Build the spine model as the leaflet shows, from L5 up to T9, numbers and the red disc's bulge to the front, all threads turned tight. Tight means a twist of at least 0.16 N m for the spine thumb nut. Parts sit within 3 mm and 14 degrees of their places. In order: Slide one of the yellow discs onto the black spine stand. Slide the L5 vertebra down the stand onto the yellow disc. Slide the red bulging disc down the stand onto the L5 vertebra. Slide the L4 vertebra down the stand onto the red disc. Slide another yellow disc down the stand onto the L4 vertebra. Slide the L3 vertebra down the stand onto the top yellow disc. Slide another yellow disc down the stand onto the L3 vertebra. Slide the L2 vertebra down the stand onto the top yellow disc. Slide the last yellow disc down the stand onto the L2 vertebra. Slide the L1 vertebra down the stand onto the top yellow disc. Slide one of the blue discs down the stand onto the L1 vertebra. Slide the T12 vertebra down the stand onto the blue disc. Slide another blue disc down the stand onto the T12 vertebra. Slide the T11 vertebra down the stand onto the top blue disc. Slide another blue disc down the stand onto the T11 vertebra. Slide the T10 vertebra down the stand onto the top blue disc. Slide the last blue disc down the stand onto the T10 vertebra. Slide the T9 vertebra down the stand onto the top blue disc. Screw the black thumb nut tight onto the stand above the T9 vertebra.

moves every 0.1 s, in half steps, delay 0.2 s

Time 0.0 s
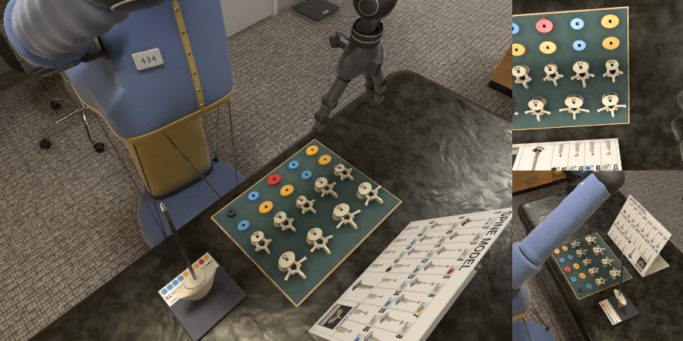C552 R552643408500600500582499557152t500408677i515590678m485590678e467529342

R499498502
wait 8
Rt500501500i500499500m500499500
Rt500509500i500491500m500491500
Rt500512500i500488500m500488500
Rt500511500i500489500m500489500
Rt500509499i500490499m500490499
Rt500507500i500489500m500489500
Rt500506500i500489500m500489500
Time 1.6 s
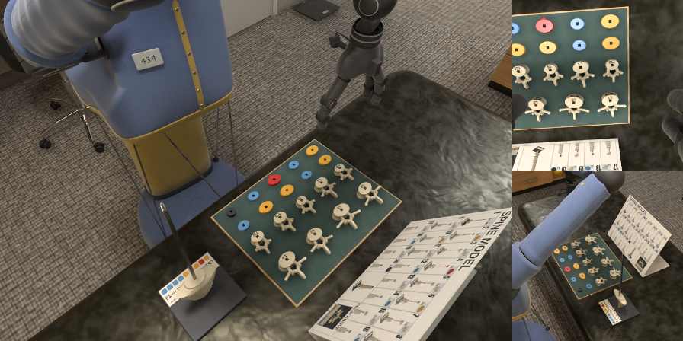C552 R552643408500600500582499557135t500421677i515578679m485578679e467529342

Rt500506500i500489500m500489500
Rt500507500i500489500m500489500
Rt500507500i500489500m500489500
Rt500508500i500489500m500489500
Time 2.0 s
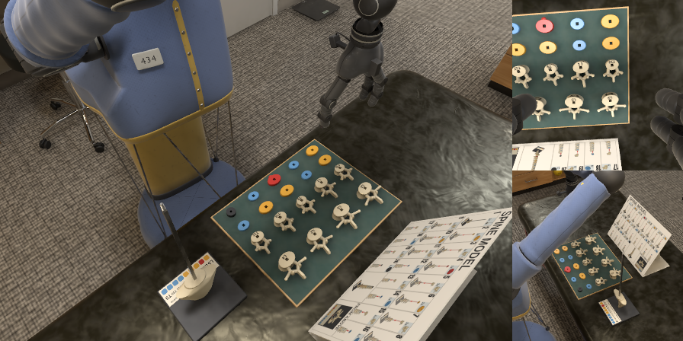C552 R552643408500600500582499557113t500429677i515564678m485564678e467529342

Rt500508500i500489500m500489500
Rt500509500i500488497m500488497
Rt500509500i500488492m500488492
Rt500509500i500488487m500488487
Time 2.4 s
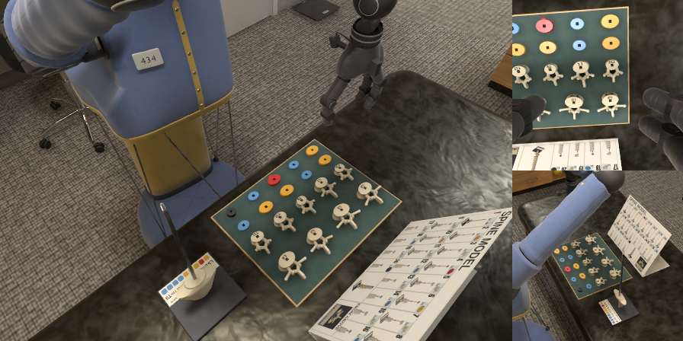C552 R552643408500600500582499557091t500438677i515551678m485551678e467529342

Rt500509500i500488485m500488485
Rt500510495i500496492m500496492
Rt500511489i500497494m500497494
Rt500512485
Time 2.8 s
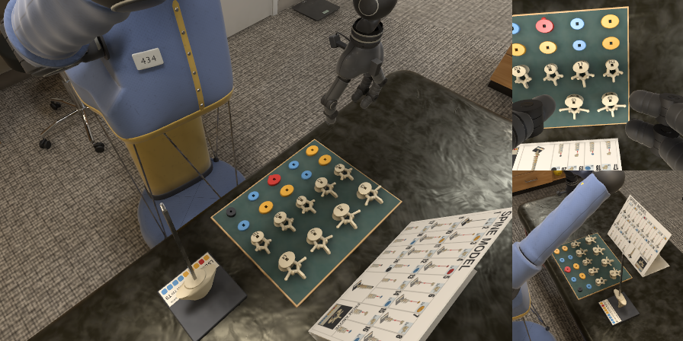C552 R552643408500600500582499557064t500449677i515535664m485535664e467529342

Rt500511488i500501500m500501500
Rt500510498i500496498m500496498
Rt500497503i500499500m500499500
Rt500499498i500499499m500499499
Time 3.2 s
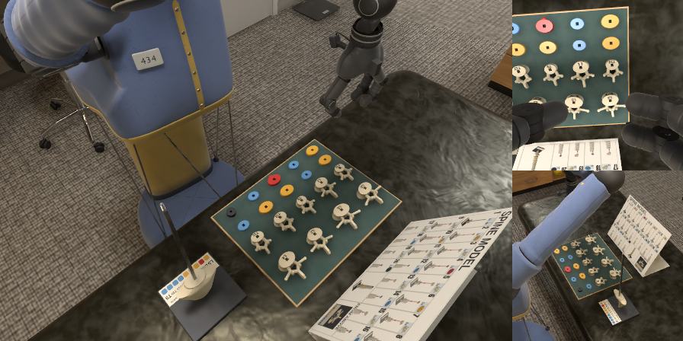C552 R552643408500600500582499557048t500464662i515534661m485534661e467529342

Rt500501497i500497499m500497499
Rt500510494i500493497m500493497
Rt500501498i500499500m500499500
Rt500499498i500503501m500503501
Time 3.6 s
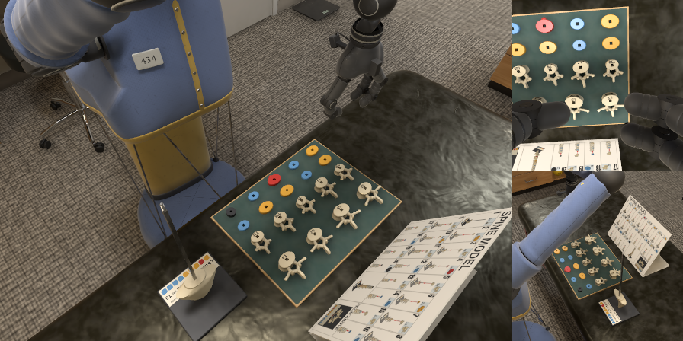C552 R552643408500600500582499557044t500465661i515532660m485532660e467529342

hold
hold
hold
hold
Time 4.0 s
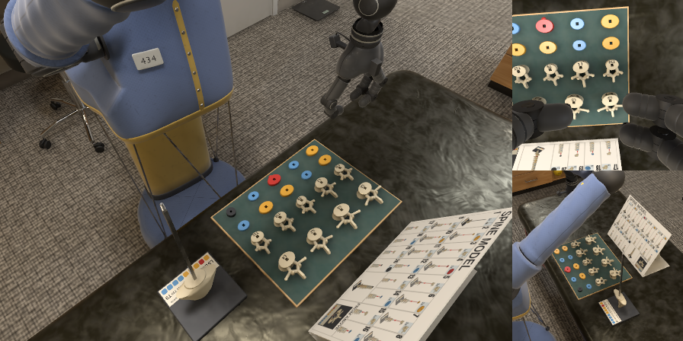C552 R552643408500600500582499557044t500466659i515533660m485533660e467529342

hold
R499496504
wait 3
B497503498
B489510492
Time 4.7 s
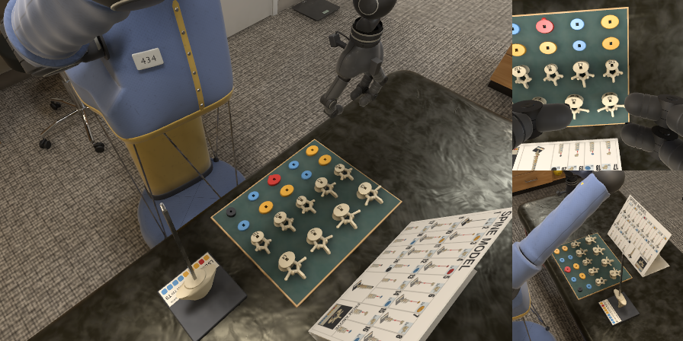C552 R551642408500600500582499557045t500466659i515533660m485533660e467529342

B479520484
R501496511 B470529477
B463535472
B459539468
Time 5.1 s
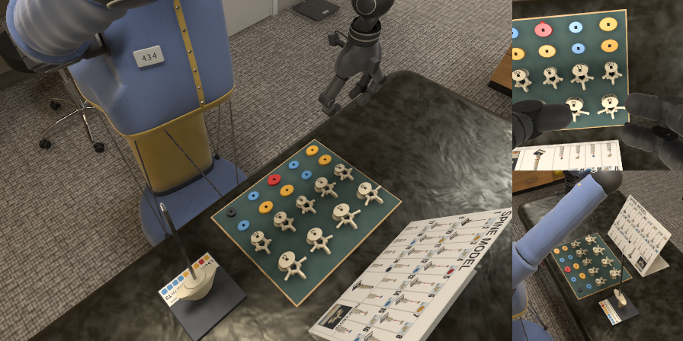C552 R550642412500600501584499555045t500466659i515533660m485533660e464529352

B458541467
B459539469
B464534473
B471527478
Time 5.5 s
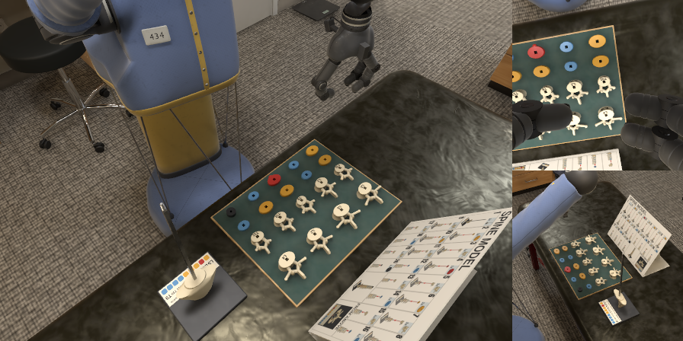C552 R549642425500600500589499546045t500466659i515533660m485533660e456529373

B480519485
B490509493
hold
hold
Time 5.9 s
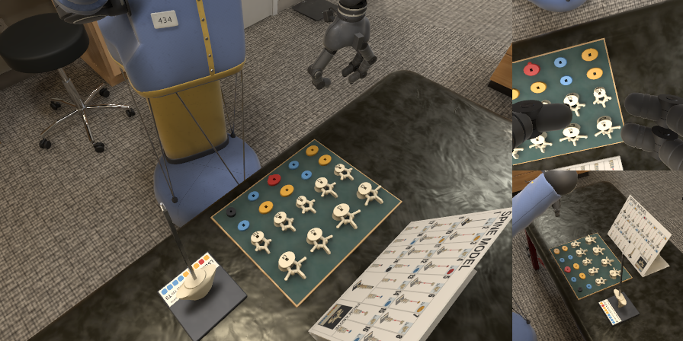C552 R549642432500600500591500541045t500466659i515533660m485533660e453529383

hold
hold
hold
hold
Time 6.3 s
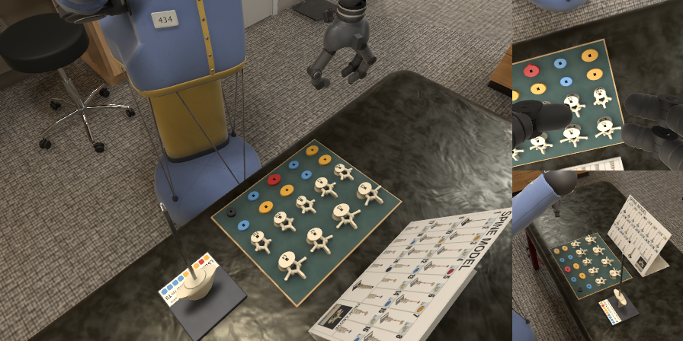C552 R548642432500600501591499541045t500466659i515533660m485533660e453529383

hold
R482520483500496500500
R463542461500492500500
R450556447500490500500
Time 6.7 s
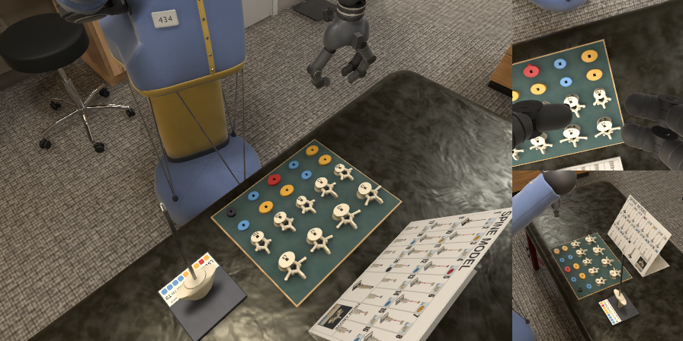C552 R548643432500600500591499542045t500466659i515533660m485533660e452530382

R445560442500490500500e455530451
R443562441500490500500e452530454
R443562441500490500500e452534454
R445562442498490499500
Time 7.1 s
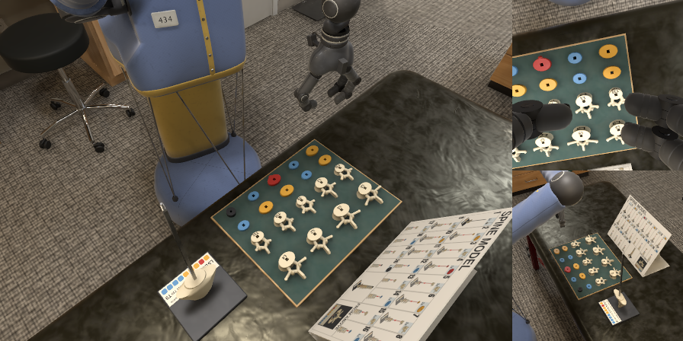C552 R537655419500600501588499548045t500466659i515533660m485533660e442536371

R445562442498490499500
R445564442499488502500
R444562439499488502500e452534462
R446562440498490499500e451532466
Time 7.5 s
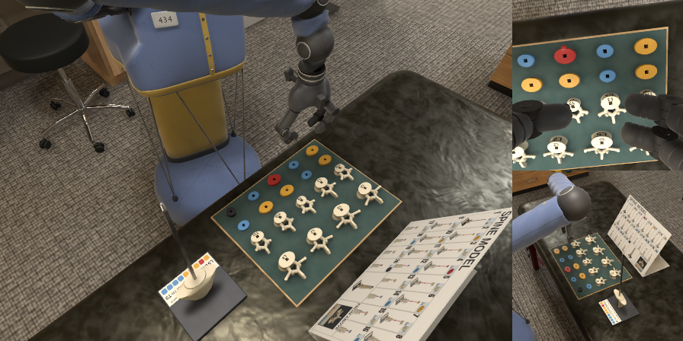C552 R525670406501600500583499555045t500466659i515533660m485533660e432544362

R445562442498490499500e451536466
R445562442499490502500e451540466
R447560442500490500500e452538471
R453552450498490499500
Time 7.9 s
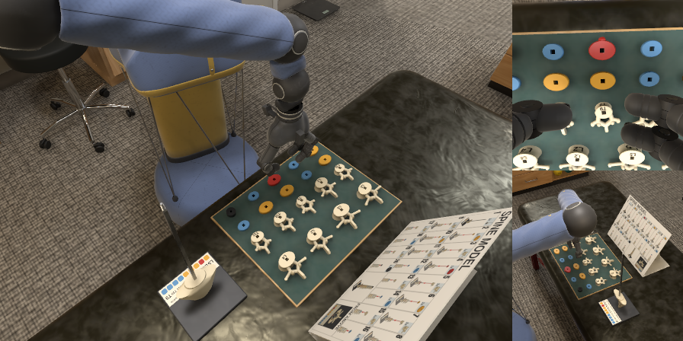C552 R512684393500600500578500562045t500466659i515533660m485533660e421551354

R462540463498492499500
R482520481
hold
hold
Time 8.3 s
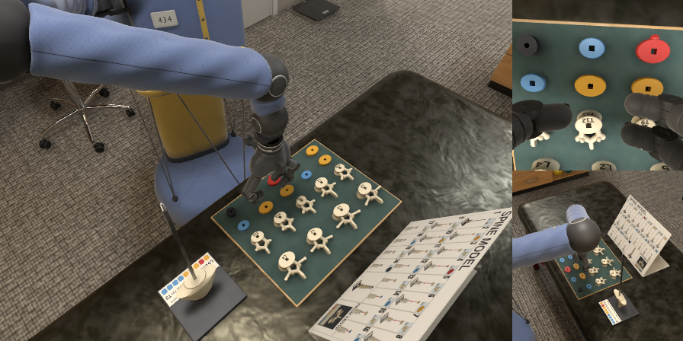C552 R503695382500600500574499567045t500466659i515533660m485533660e413557350

hold
hold
R499498502
R498516501
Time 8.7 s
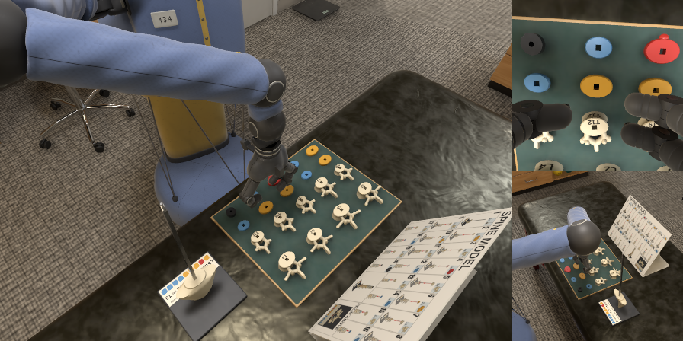C552 R503695382500600500574500567045t500466659i515533660m485533660e413557350

R493550502499498502500
R491570504499496502500e514550487
R495568503e510548486
R498552501e509540490
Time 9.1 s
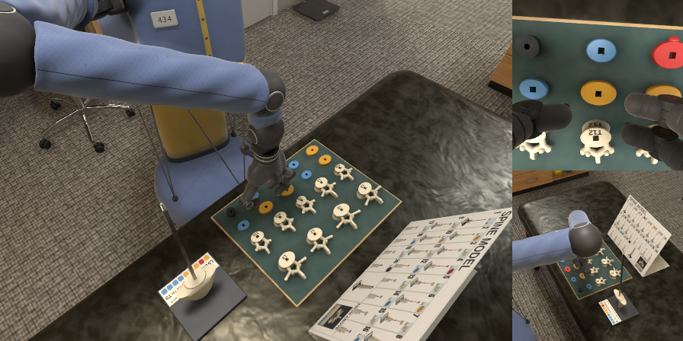C552 R502704382500600500573500568045t500466659i515533660m485533660e415563349

R499534502e506526493
R499518504
R499504502
hold
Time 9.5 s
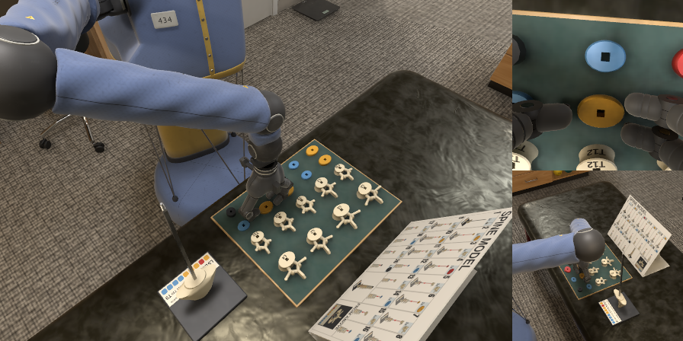C552 R502713382500600500573500568045t500466659i515533660m485533660e417569348

R501498502
hold
hold
R499500502
R499504502
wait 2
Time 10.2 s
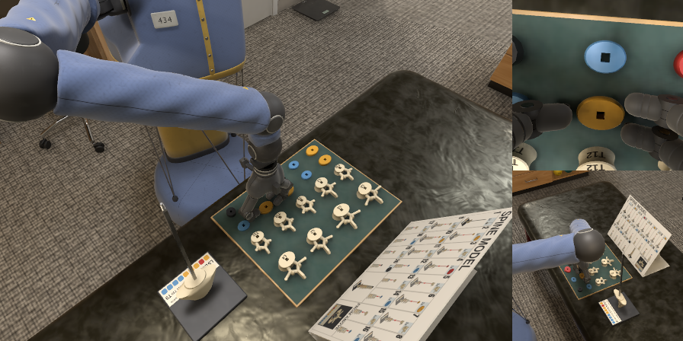C552 R501714382500600500573500568045t500466659i515533660m485533660e417570347

R501498502
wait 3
R501502502
R501504502
hold
